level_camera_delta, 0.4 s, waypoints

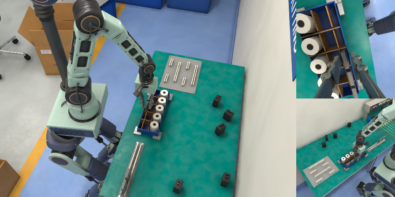R -13 1131 856, 0 100 0, -97 0 26, 26. Base. Camera 2000, 0 79 62, 100 0 0

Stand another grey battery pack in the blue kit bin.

R498458459500500500500 B500500500
